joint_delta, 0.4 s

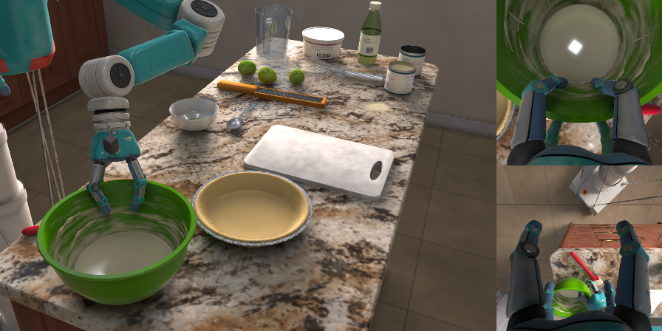R joints 90 16 -64 95 90 -99 6, 352 43 231, 0 0 -100, 0 100 0, 126, tips 0 -73 123, 72 0 123, 0 72 123, -72 0 123. L joints 44 54 -51 107 -133 72 3, 519 264 70, 46 -7 -89, 51 -80 32, 49, tips 0 32 123, 31 0 123, 0 -31 123, -31 0 123. Torso joints 577. Camera 1230 194 598, -77 33 -54, 38 93 3

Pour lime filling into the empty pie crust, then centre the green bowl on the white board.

L492482489471482479494501t500500500i500500500m500500500r500500500
